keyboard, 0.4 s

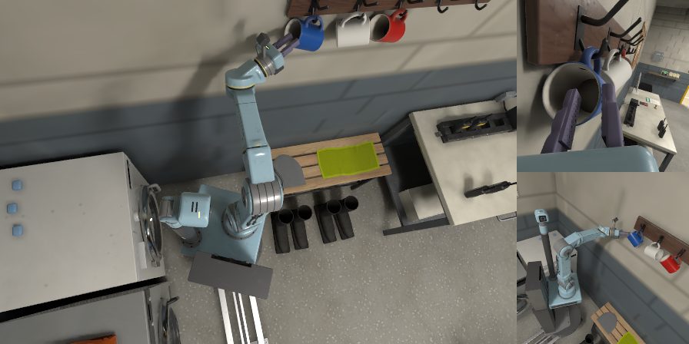R 201 710 608, 76 -32 56, 44 -39 -81, 26. Base. Camera 1446, 13 95 29, 99 -14 0

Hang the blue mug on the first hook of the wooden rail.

> a24 f10 s51
